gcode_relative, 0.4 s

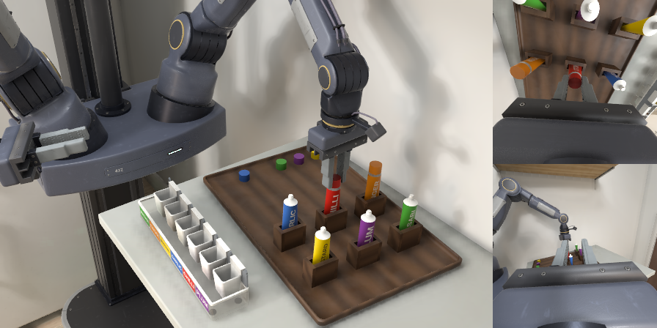R 418 -213 318, 42 90 15, 91 -42 0, 26. L 532 231 132, 0 0 -100, 0 -100 0, 24. Base. Camera 1215 -418 782, -70 45 -55, 55 83 -2

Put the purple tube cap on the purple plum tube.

T2 G91 G1 X0.1 Y-0.4 Z5.3 A0.0 B0.0 C0.0 S34.3
